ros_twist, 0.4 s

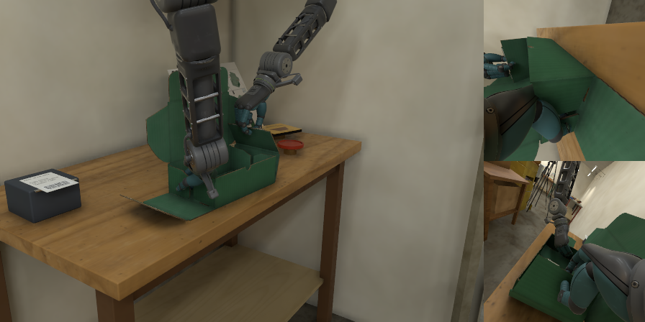R -4 -115 125, 1 11 -99, 14 99 11, 0, tips 16 35 106, 19 53 110, 6 45 64, -10 43 56. L 43 104 29, 80 7 -60, -2 100 9, 0, tips 15 -35 123, 21 -47 124, 3 -47 122, -12 -47 121. Base. Camera -665 870 419, 55 -78 -30, -82 -57 1

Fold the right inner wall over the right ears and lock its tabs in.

right_twist: {linear: {x: 0.000, y: 0.000, z: 0.000}, angular: {x: 0.00, y: 0.00, z: 0.00}}
right_gripper: {position: 0.095}
right_thumb: {thumb_x: -0.009, thumb_y: -0.126, thumb_z: 0.043}
right_index: {index_x: 0.002, index_y: 0.139, index_z: 0.035}
right_middle: {middle_x: -0.001, middle_y: 0.152, middle_z: 0.145}
right_ring: {ring_x: -0.006, ring_y: 0.145, ring_z: 0.162}
left_twist: {linear: {x: 0.000, y: 0.000, z: 0.000}, angular: {x: 0.00, y: 0.00, z: 0.00}}
left_gripper: {position: 0.000}
left_thumb: {thumb_x: 0.000, thumb_y: 0.000, thumb_z: 0.002}
left_index: {index_x: 0.000, index_y: 0.000, index_z: 0.000}
left_middle: {middle_x: 0.001, middle_y: 0.002, middle_z: -0.002}
left_ring: {ring_x: 0.000, ring_y: 0.000, ring_z: 0.000}
cmd_vel: {linear: {x: 0.000, y: 0.000}, angular: {z: 0.000}}
